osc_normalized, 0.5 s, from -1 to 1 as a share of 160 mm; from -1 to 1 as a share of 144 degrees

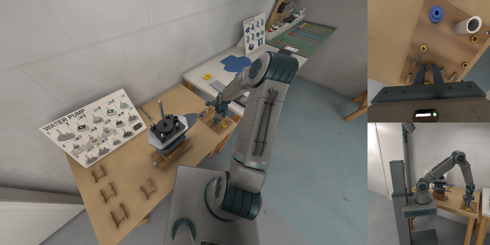R 545 9 18, 0 0 -100, 99 -17 0, 19. Base. Head 9 55. Camera -5 161 740, 57 9 -82, 15 -99 0

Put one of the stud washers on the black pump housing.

[-0.002, 0.000, 0.000, 0.002, 0.001, -0.001, 0.39, 0.000, 0.000, 0.000, 0.000, 0.000]
